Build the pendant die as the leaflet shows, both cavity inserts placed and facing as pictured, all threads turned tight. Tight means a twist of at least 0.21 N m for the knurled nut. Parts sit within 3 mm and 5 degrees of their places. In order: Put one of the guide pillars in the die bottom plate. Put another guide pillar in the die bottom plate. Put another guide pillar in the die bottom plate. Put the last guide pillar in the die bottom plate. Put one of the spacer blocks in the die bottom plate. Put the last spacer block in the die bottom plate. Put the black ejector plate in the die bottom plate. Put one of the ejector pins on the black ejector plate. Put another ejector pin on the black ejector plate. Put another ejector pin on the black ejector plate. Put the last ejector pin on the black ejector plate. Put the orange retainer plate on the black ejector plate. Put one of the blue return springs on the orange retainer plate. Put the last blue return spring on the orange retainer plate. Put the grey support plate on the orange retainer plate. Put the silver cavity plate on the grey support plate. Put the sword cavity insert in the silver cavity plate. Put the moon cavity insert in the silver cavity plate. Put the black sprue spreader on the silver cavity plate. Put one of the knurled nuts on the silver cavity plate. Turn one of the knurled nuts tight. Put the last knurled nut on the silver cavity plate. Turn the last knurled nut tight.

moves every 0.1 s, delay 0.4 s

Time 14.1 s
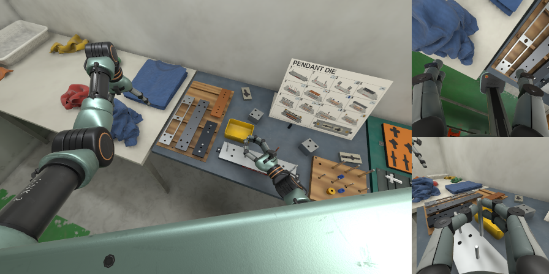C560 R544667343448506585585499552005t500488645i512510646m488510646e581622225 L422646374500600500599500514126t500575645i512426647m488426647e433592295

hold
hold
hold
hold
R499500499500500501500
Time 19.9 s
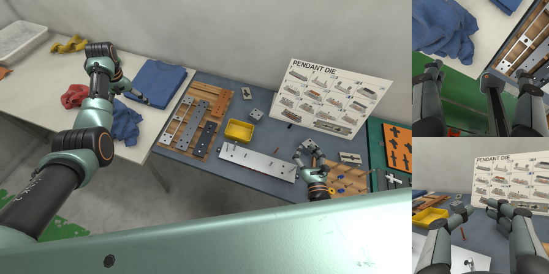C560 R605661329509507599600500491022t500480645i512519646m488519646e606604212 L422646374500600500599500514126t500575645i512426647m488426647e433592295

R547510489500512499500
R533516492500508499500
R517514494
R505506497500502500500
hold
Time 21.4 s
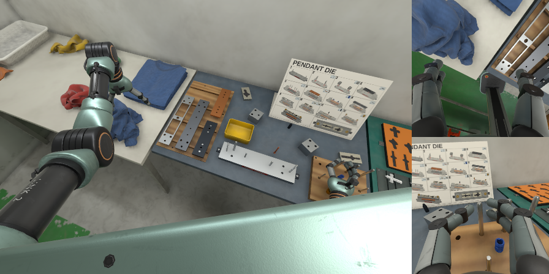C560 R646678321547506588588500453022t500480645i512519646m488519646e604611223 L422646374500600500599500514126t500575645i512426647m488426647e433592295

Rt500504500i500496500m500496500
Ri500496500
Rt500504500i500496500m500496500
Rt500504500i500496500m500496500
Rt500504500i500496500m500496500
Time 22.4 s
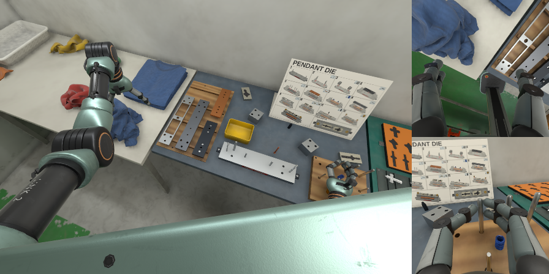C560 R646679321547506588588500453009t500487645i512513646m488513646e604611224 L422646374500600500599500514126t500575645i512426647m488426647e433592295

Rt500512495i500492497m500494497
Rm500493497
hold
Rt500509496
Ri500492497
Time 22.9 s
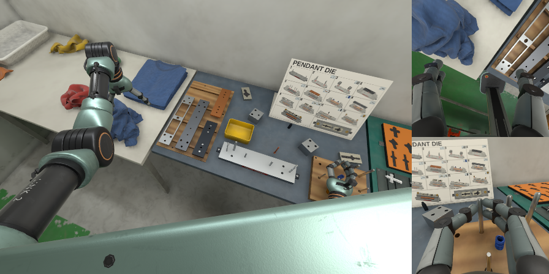C560 R646679321547507588588500453006t500487645i512511646m488511646e604611224 L422646374500600500599500514126t500575645i512426647m488426647e433592295

hold
R499496499
R498486499
R493475500500499500500
R475474502500496500500
R455478505500493499500
R444485506500491499500
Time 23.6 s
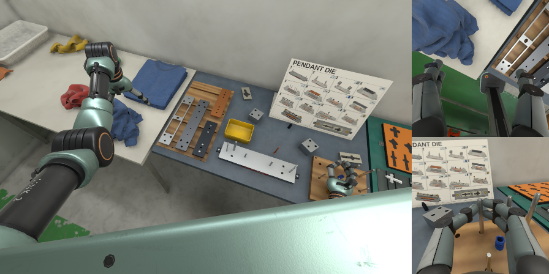C560 R646678321547507588588500453005t500489645i512511646m488511646e604611223 L422646374500600500599500514126t500575645i512426647m488426647e433592295

R441489507500488500500
R441492507501486500500
R440492507501485500500
R441492507500485500500
R440492507500483500500
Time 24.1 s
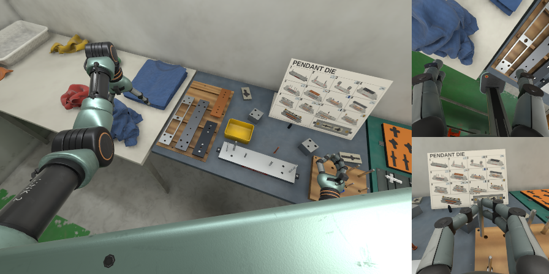C560 R626668323538507592593500462005t500489645i512511646m488511646e606606215 L422646374500600500599500514126t500575645i512426647m488426647e433592295

R440493507500482500500
R441493507500482500500
R441493508501483500500
R442493508501484500500
R443493507500484500500
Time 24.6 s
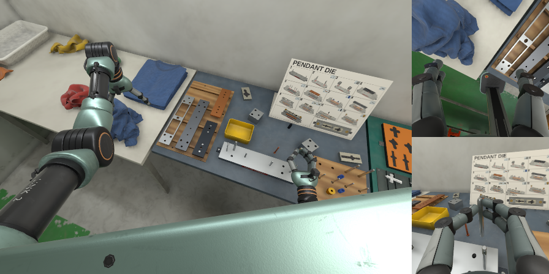C560 R593664328511507599599500489005t500489645i512511646m488511646e596609209 L422646374500600500599500514126t500575645i512426647m488426647e433592295

R445494506499485500500
R446494507500487500500
R448496507500488500500
R450505507500490501500
R454520506499492501500
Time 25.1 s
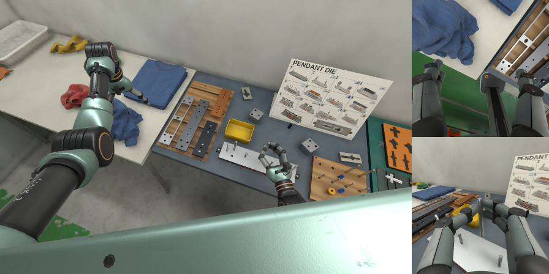C560 R561660332482506598598499518005t500489645i512511646m488511646e584614207 L422646374500600500599500514126t500575645i512426647m488426647e433592295

R468531503499494500500
R485536501
R497529499
R501514499
R501505499500499500500
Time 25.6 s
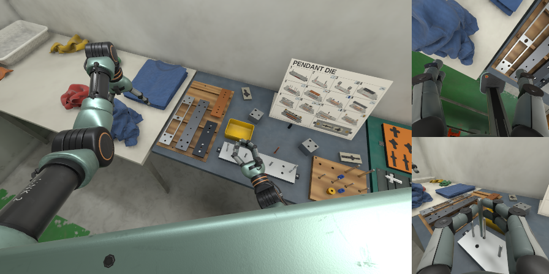C560 R535664336467506594594500533005t500489645i512511646m488511646e566620212 L422646374500600500599500514126t500575645i512426647m488426647e433592295

hold
hold
hold
hold
R500500499
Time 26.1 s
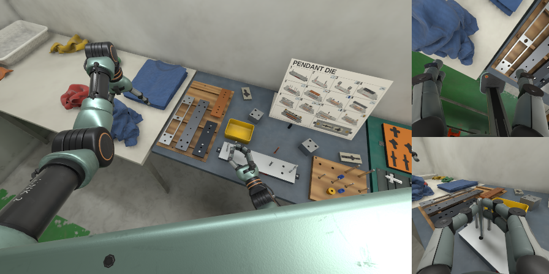C560 R533674336464506593593499536005t500489645i512511646m488511646e563623218 L422646374500600500599500514126t500575645i512426647m488426647e433592295

R500500498500500501500
R499501497501500502500
hold
R500500498
R500501499
R500502499
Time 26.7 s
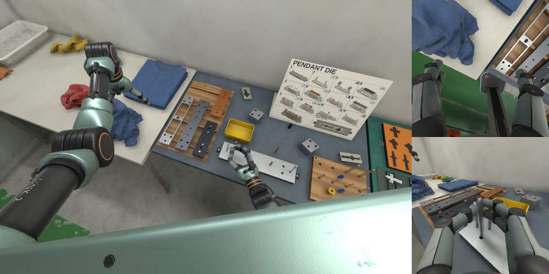C560 R533674336464506593593500536005t500489645i512511646m488511646e563623218 L422646374500600500599500514126t500575645i512426647m488426647e433592295

R500501499
R500501499
hold
R500500500
R501501499
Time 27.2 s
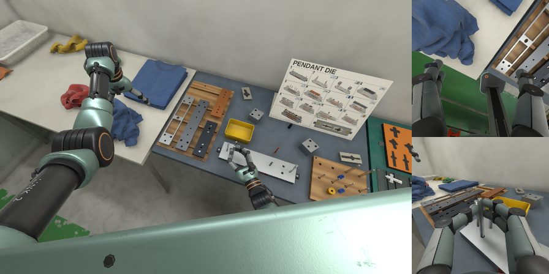C560 R533676335464505593593501536005t500489645i512511646m488511646e563623219 L422646374500600500599500514126t500575645i512426647m488426647e433592295

R501501499
hold
R500500499
R500502499
R500504499
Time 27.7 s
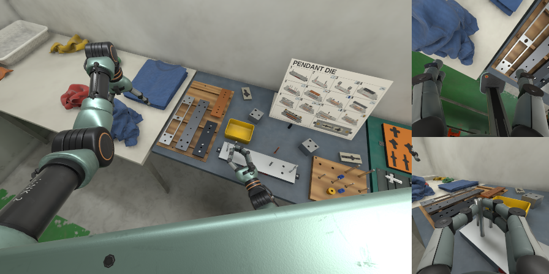C560 R533676335464505593593501536005t500489645i512511646m488511646e563624219 L422646374500600500599500514126t500575645i512426647m488426647e433592295

R500504499
R500505499
R500504499
R500502499
hold
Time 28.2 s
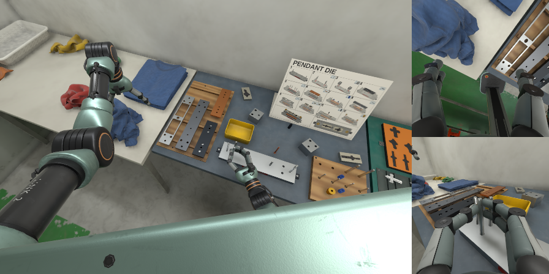C560 R533678335464505593593501536005t500489645i512511646m488511646e563624220 L422646374500600500599500514126t500575645i512426647m488426647e433592295

R500500499
hold
Rt500508497i500494498
Rt500503499i500497499m500497499
Rt500499500i500501500m500501500
Rt500498500i500502500m500502500
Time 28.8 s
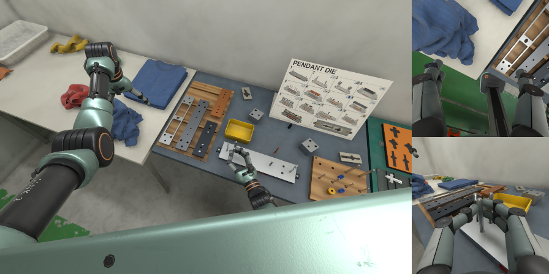C560 R533680336464504593593501536005t500489645i512511646m488511646e563624222 L422646374500600500599500514126t500575645i512426647m488426647e433592295

Rt500497500i500503500m500503500
Rt500496500i500504500m500504500
Rt500494500i500506500m500505500
Rm500505500
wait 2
Rt500499500
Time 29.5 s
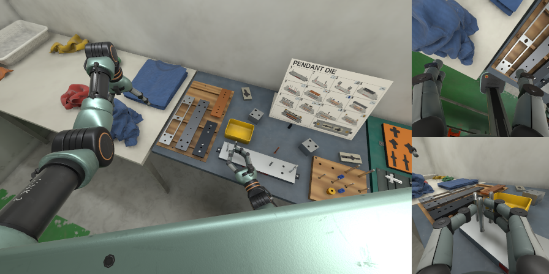C560 R533680335464505593593501536012t500485645i512514646m488514646e563624222 L422646374500600500599500514126t500575645i512426647m488426647e433592295

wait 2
R500486499
R502471499
R509459497500501501500
R519455496500502501500
R536466493500505500500
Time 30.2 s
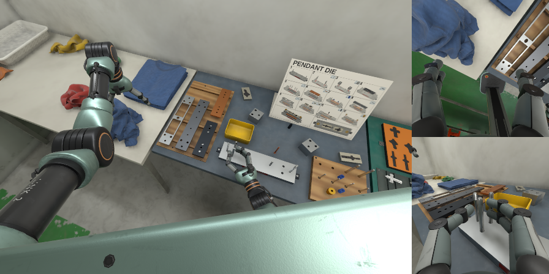C560 R533680335464505593593501536022t500480645i512519647m488519646e563624222 L422646374500600500599500514126t500575645i512426647m488426647e433592295

R551482490500508500500
R557494490500510500500
R557500490501511500500
R558502490501512499500
R559502489500514499500
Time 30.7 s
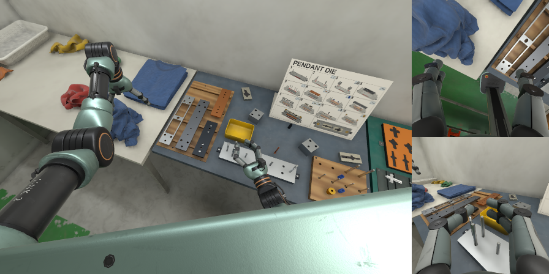C560 R542662334468505594595501532022t500480645i512519647m488519646e571619210 L422646374500600500599500514126t500575645i512426647m488426647e433592295

R559502489500515500500
R560502489500516500500
R560502489500517499500
R561502489500517499500
R562502489500517499500
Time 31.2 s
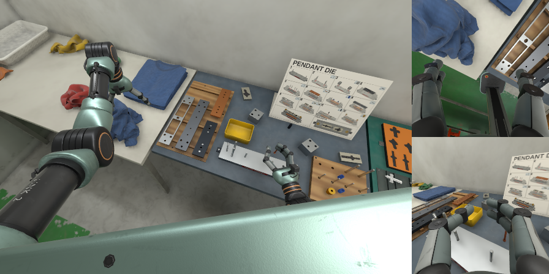C560 R573660329486506599599501514022t500480645i512519647m488519646e592611207 L422646374500600500599500514126t500575645i512426647m488426647e433592295

R560502489500516499500
R560501489500516499500
R561501489500515499500
R563501489499515499500
R562502489499514500500
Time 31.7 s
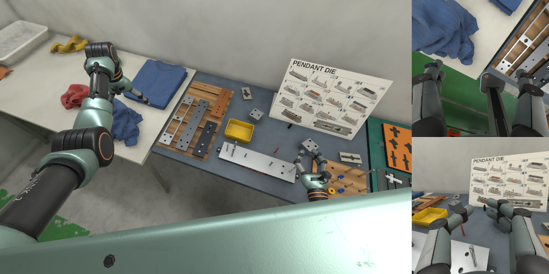C560 R605661324513506599599501487022t500480645i512519647m488519646e605603209 L422646374500600500599500514126t500575645i512426647m488426647e433592295

R562502488500512500500
R559503489500511499500
R546510491500508499500
R529517494500505499500
R514513496
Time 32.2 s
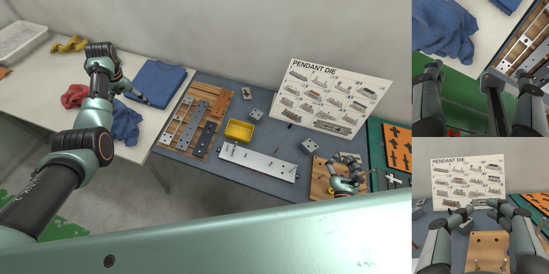C560 R637662319537508593593501463022t500480645i512519647m488519646e616596214 L422646374500600500599500514126t500575645i512426647m488426647e433592295

R504504497
R500500498500501500500
hold
R500500499
R501510500
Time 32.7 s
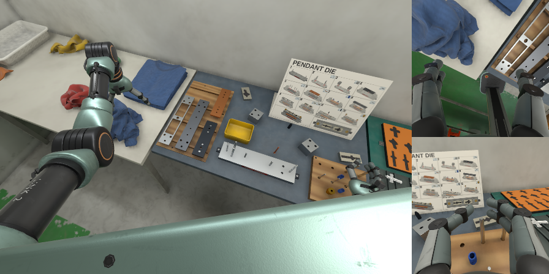C560 R658668315546507588589500453022t500480645i512519647m488519646e616599220 L422646374500600500599500514126t500575645i512426647m488426647e433592295

R501521501
R499524501
R498520500
R499511499
hold
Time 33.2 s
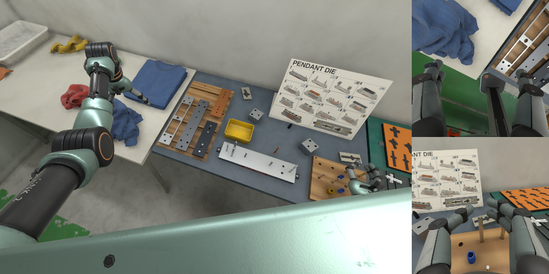C560 R659670315547507588588500453022t500480645i512519647m488519646e614601221 L422646374500600500599500514126t500575645i512426647m488426647e433592295

hold
Rt500503500i500497500m500497500
Rt500505500i500495500m500496500
Rm500496500
Rt500504500i500495500m500496500
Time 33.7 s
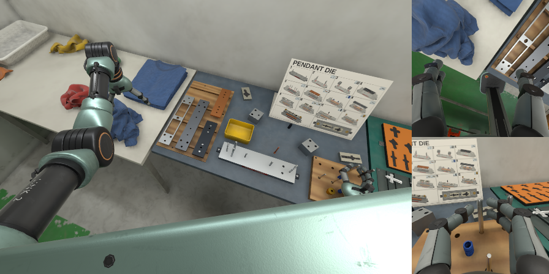C560 R659679316547507588588500453022t500480645i512519647m488519646e608609226 L422646374500600500599500514126t500575645i512426647m488426647e433592295

Rt500504500i500495500m500496500
R499499499t500504500i500495500m500496500
Rt500504500i500495500m500495500
Rt500499500i500499500m500495500
Rt500499500m500498500
